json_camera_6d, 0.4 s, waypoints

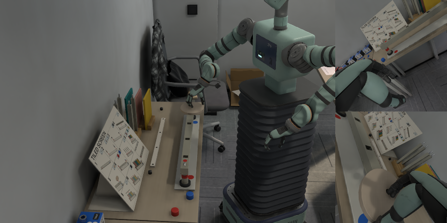R 143 -33 2104, -1 87 49, -91 20 -37, 53, tips 11 -11 103, 15 55 105, 5 54 101. L 449 148 1677, -2 79 61, 99 -9 14, 39, tips 13 -13 105, 18 -65 106, 3 -65 105. Base. Camera 1146, -4 -87 -49
{"right": {"position": [0.143, -0.033, 2.104], "rotation": [0.415, 0.444, -0.794, -0.910, 0.197, -0.365], "gripper": 0.053, "thumb": [0.011, -0.011, 0.103], "index": [0.015, 0.055, 0.105], "middle": [0.005, 0.054, 0.101]}, "left": {"position": [0.449, 0.148, 1.677], "rotation": [-0.163, -0.608, 0.777, 0.987, -0.087, 0.138], "gripper": 0.039, "thumb": [0.013, -0.013, 0.105], "index": [0.018, -0.065, 0.106], "middle": [0.003, -0.065, 0.105]}, "base": [0.000, 0.000, 0.000]}

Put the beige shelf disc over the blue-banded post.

{"right": {"position": [0.145, -0.032, 2.106], "rotation": [0.414, 0.443, -0.795, -0.910, 0.205, -0.360], "gripper": 0.068, "thumb": [0.011, -0.012, 0.102], "index": [0.023, 0.070, 0.105], "middle": [0.001, 0.069, 0.106]}, "left": {"position": [0.419, 0.148, 1.739], "rotation": [0.077, -0.739, 0.669, 0.992, 0.127, 0.026], "gripper": 0.032, "thumb": [0.013, -0.019, 0.104], "index": [0.018, -0.060, 0.105], "middle": [0.003, -0.062, 0.105]}, "base": [0.000, 0.000, 0.000]}
